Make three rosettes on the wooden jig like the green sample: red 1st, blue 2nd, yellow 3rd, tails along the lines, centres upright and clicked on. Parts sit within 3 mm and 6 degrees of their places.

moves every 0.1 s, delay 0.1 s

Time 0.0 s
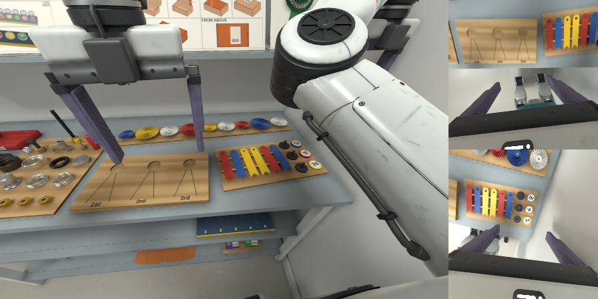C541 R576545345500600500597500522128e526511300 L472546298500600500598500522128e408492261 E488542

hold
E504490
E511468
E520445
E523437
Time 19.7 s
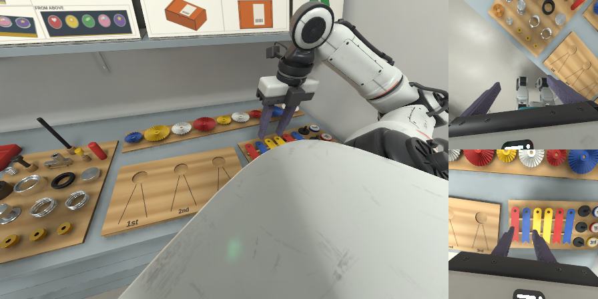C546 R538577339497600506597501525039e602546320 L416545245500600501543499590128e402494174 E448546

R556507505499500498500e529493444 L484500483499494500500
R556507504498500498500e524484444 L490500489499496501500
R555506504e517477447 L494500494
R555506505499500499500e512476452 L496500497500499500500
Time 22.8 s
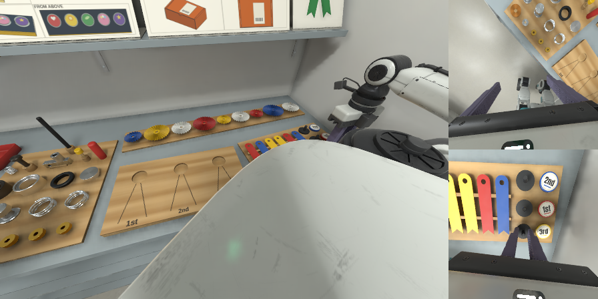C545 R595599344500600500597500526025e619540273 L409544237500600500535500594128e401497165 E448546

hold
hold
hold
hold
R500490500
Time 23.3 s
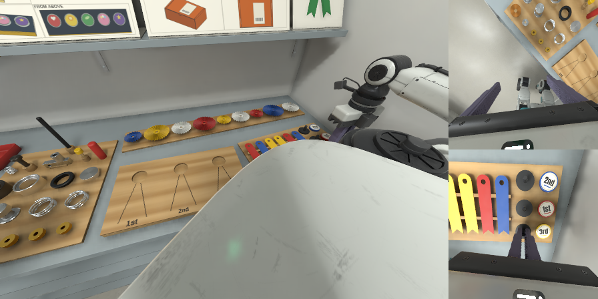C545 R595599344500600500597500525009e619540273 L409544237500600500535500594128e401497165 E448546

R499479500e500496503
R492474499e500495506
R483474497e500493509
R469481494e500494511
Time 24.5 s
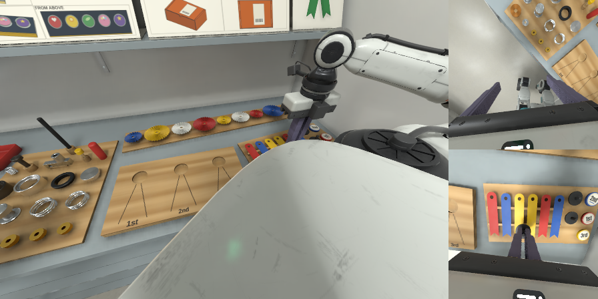C545 R551586335501600500597499525009e615531295 L409545237500600500535500594128e401498165 E448546

R446501490e474505555
R447501490
R447500491
R447500491
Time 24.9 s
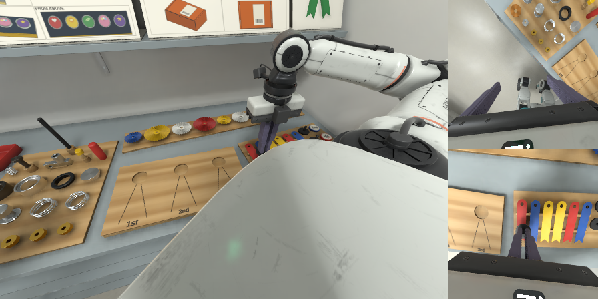C545 R528586331501600500597499525009e603532319 L409545237500600500535500594128e401498165 E448546

R447500491
R447500490
R447500490e438510534
R447500490e439506527
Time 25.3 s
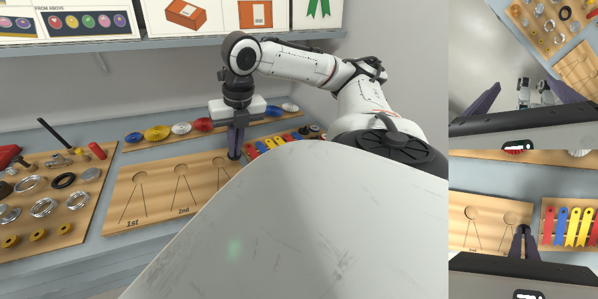C546 R505586327501600500597499525009e579537341 L409545237500600500535500594128e401498165 E448546

R447500490
R447500491
R447500491
R447500490e447496503
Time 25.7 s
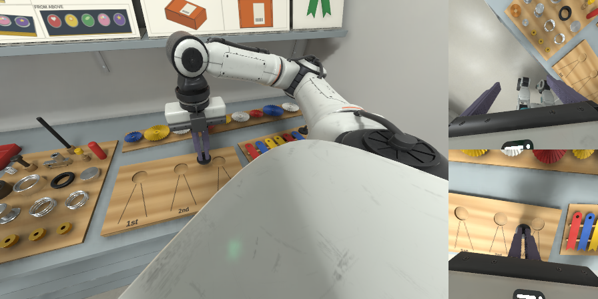C545 R481586322501600500597499525009e551539350 L409544237500600500535500594128e401497165 E448546

R447500490e450488499
R447500491e452488494 Le500498499
R447500491e453492491
R447501491
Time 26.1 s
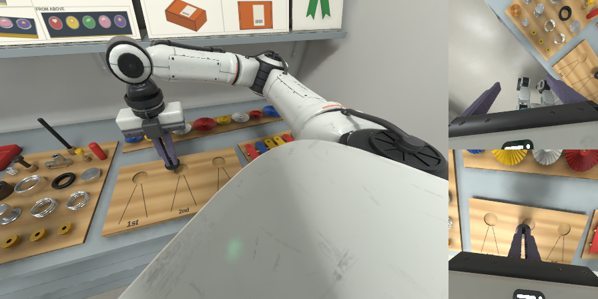C545 R458587318501600500597499525009e527536349 L409545237500600500535500594128e401497165 E448546

R448503492
R457509493
R467514495
R481516498
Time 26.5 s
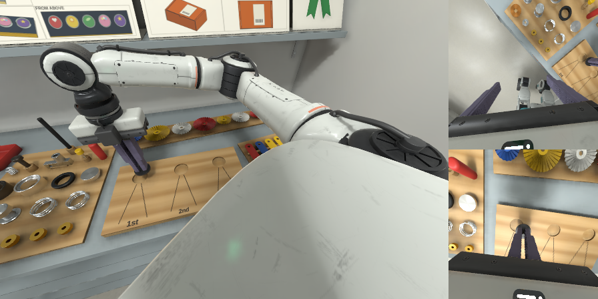C545 R438589314501600500597499525009e507535342 L409545237500600500535500594128e402497165 E448546

R492514500
R498509500
R500505500
R500503501
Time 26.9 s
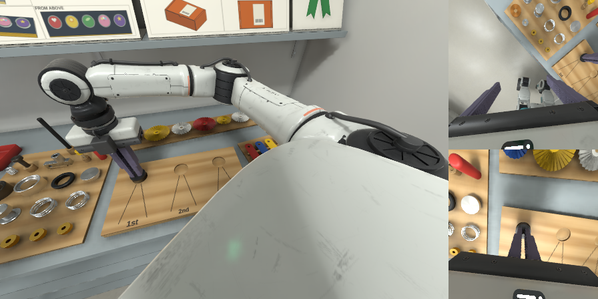C545 R434594313500600500597500525009e503538340 L409545237500600500535500594128e401497165 E448546

R500502501
hold
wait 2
R500501500
hold
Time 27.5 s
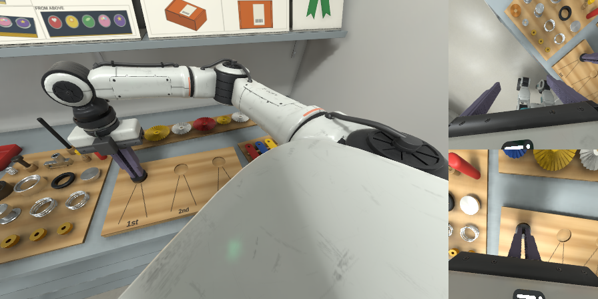C545 R434595314500600500597500525009e503538340 L409545237500600500535500594128e401497165 E448546

hold
hold
R500501500
R500503500
R500505500
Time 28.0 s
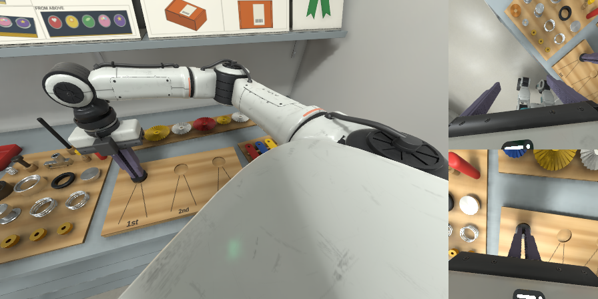C545 R434595314500600500597500525009e503538340 L409545237500600500535500594128e401497165 E448546

R500506500
R500506500
R500504500
hold
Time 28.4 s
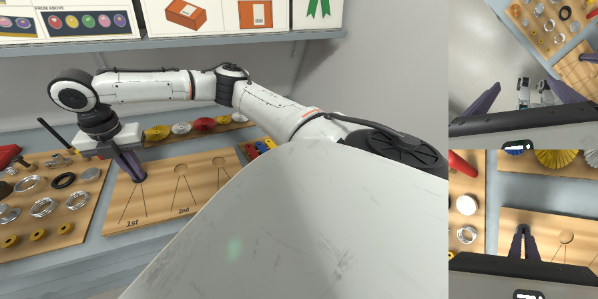C545 R434598313500600500597500525009e503540340 L409545237500600500535500594128e401497165 E448546

hold
R500500500500500500516
hold
hold
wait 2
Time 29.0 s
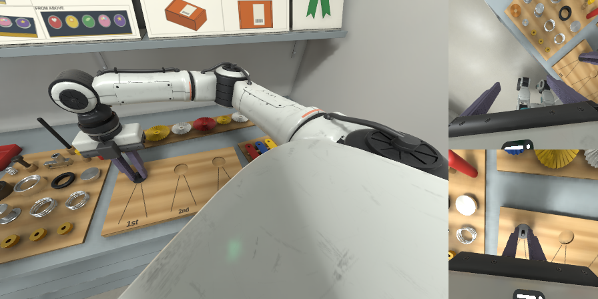C545 R434598314500600500597500525025e503540340 L409545237500600500535500594128e401497165 E448546

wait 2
R501492500
R503482501
R514478504
R526481507
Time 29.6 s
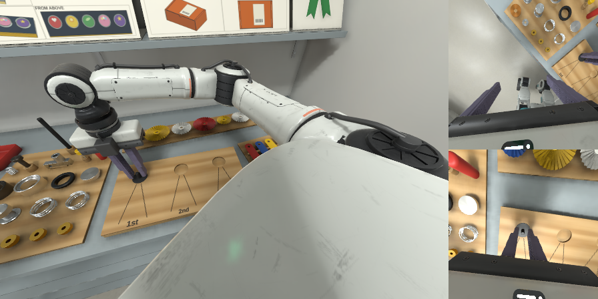C545 R435594314500600500597500525025e504538341 L409545237500600500535500594128e402497165 E448546

R539488512
R548495514e545497516
R552499514
R552500514
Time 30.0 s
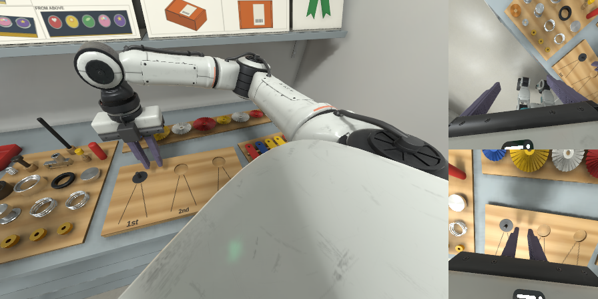C545 R450588318499600501597500525025e519536347 L409545237500600500535500594128e402497165 E448546

R552501515
R553500515
R553500515
R553501515
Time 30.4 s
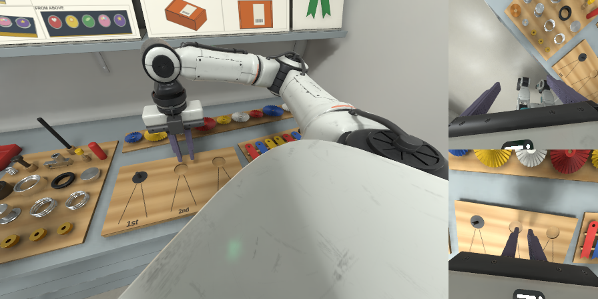C545 R473588325499600500597501525025e543537350 L409545237500600500535500594128e402498165 E448546

R553501514
R553500515
R552500515
R552500515
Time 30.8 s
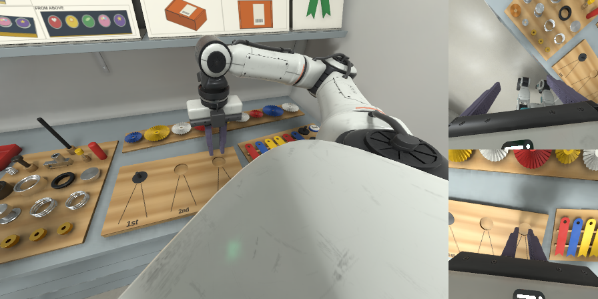C545 R496588332499600500597501525025e569537345 L409545237500600500535500594128e401498165 E448546

R552500515
R552501514
R552501514e545498460
R552500515
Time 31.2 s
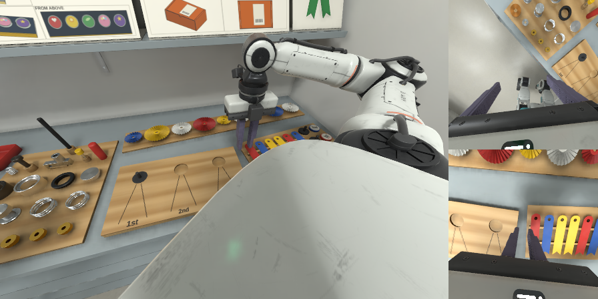C545 R519589338499600500597501526025e593534331 L409545237500600500535500594128e401498165 E448546

R552500515
R552500515
R552500515e522503462
R552500515
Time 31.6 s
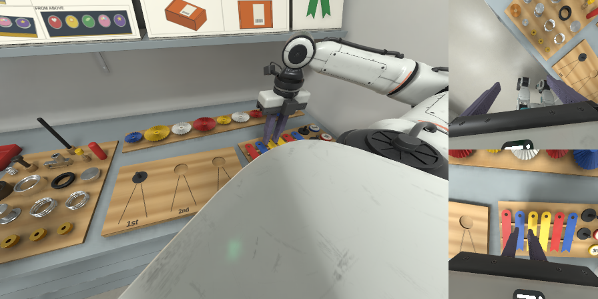C545 R542589345499600500597501525025e609534311 L409545237500600500535500594128e401498165 E448546

R552500515
R552500515e510491471
R552500515e507487475
R552500515e505492480
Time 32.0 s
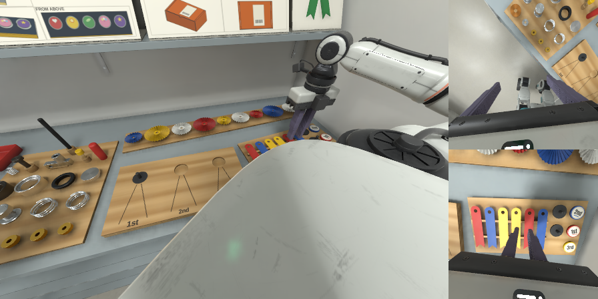C545 R565589351499600500597501525025e615534297 L409545237500600500535500594128e401498165 E448546

R547502513e503500487
R539504511
R527506508
R516507505
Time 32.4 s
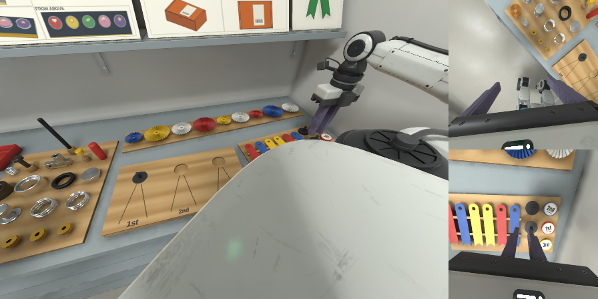C545 R585590357499600500597501525025e617532290 L409545237500600500535500594128e401498165 E448546

R507506502
R502504501
R499502501
R499501500
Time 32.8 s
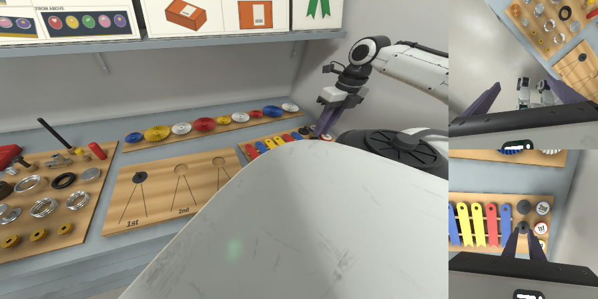C545 R590592359500600500597500525025e617532289 L409545237500600500535500594128e401498165 E448546

hold
hold
hold
R500506500
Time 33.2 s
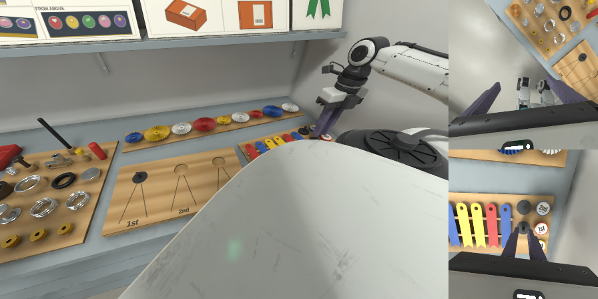C545 R590593359500600500597500525025e617532289 L409545237500600500535500594128e401498165 E448546

R500513500
R500515500
R500513501
R500510500
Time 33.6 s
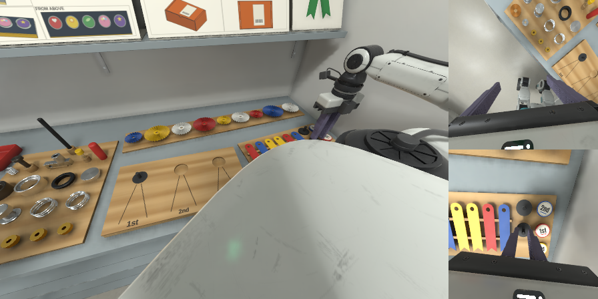C545 R590598359500600500597500525025e617533289 L409545237500600500535500594128e401498165 E448546

R500506500
hold
hold
R500500500500500500476
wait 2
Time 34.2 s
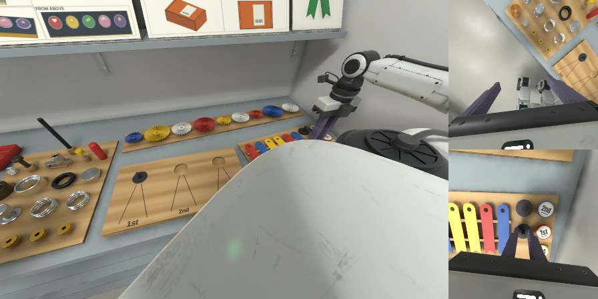C545 R590600359500600500597500525025e617533289 L409545237500600500535500594128e401498165 E448546

hold
hold
hold
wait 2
R500490500
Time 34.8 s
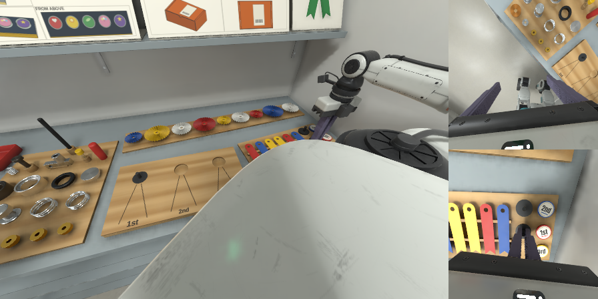C545 R590600359500600500597500525009e617533289 L409545237500600500535500594128e401498165 E448546

R499479500
R492473497
R482474495e499499505
R469481491
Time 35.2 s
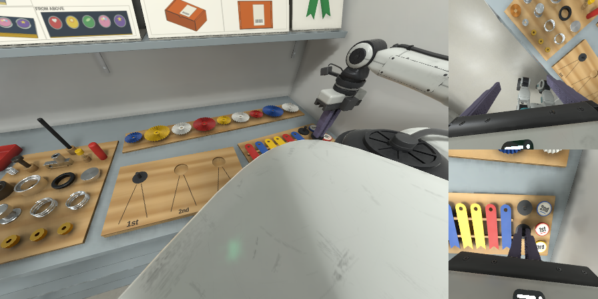C545 R588592358500600500597500525009e617532289 L409545237500600500535500594128e401498165 E448546

R457489488
R450496486
R448499485
R448500485e492502525
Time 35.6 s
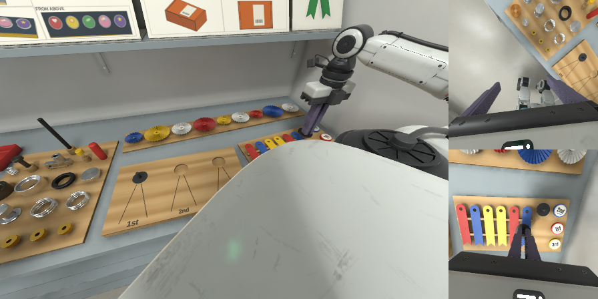C545 R571587353501600501597499525009e616531294 L409545237500600500535500594128e401498165 E448546

R447500485e489502530
R447500485e485503535
R447500485
R447501485
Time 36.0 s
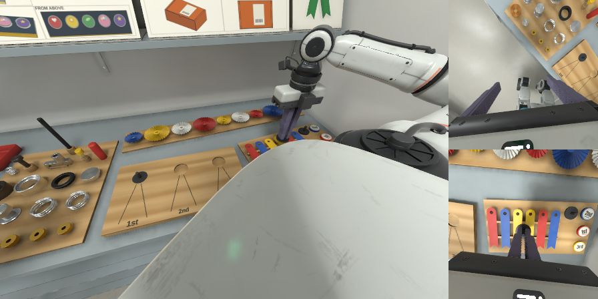C545 R548586347501600500597499525009e611531307 L409545237500600500535500594128e402497165 E448546

R448500485
R448500485
R447500485
R447500485
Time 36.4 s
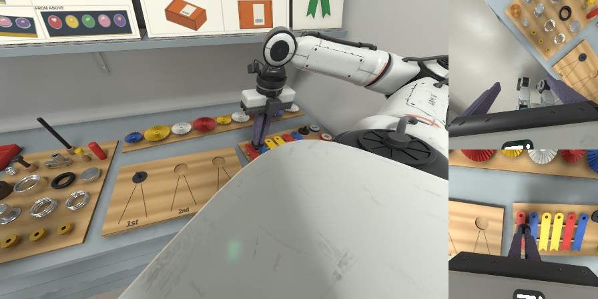C545 R525586340501600500597499525009e597533327 L409545237500600500535500594128e401497165 E448546

R447500485
R448500485
R448500485e443507526 Le500500499
R447500485
